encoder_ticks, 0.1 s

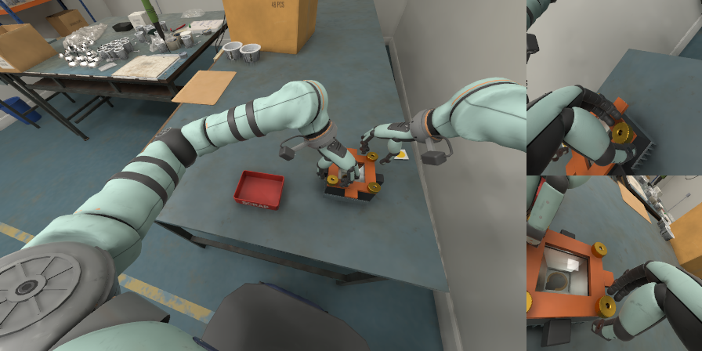R joints 91 60 -70 99 104 -60 18, 582 -90 90, -1 -1 -100, 54 84 -1, 37, tips 12 14 104, 18 64 105, 4 64 105. L joints 77 41 -48 105 113 -87 4, 477 -4 90, 0 0 -100, 6 100 0, 36, tips 13 -15 104, 18 -64 105, 4 -64 105. Torso joints 132. Base. Camera 215 32 465, 49 29 -82, 36 -92 -11
3081,2729,1257,3177,3232,1365,2254,37,12,14,104,18,64,105,4,64,105,2929,2514,1502,3241,3337,1063,2094,36,13,-15,104,18,-64,105,4,-64,105,132,0,0,2048

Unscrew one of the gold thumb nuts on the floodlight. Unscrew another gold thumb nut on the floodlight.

3119,2738,1201,3253,3035,1348,2646,35,12,17,104,18,61,105,4,62,105,2956,2474,1498,3141,3496,962,1881,34,13,-18,104,18,-61,105,4,-61,105,132,0,0,2048
